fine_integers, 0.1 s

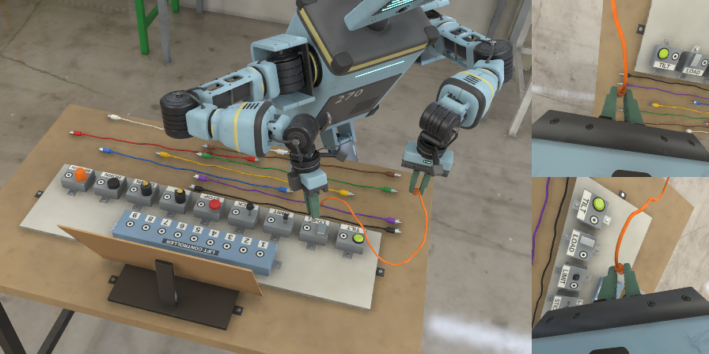R 432 -388 188, 34 5 -94, 93 -14 33, 13. L 494 -118 191, 3 -6 -100, -73 -69 2, 13. Base. Camera 1166 -991 1234, -60 38 -71, 50 87 4
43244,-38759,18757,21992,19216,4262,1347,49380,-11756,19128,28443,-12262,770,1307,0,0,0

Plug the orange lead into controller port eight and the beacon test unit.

43215,-38754,18764,21990,19215,4269,10,49368,-11754,19129,28442,-12261,769,0,-152,-250,-37
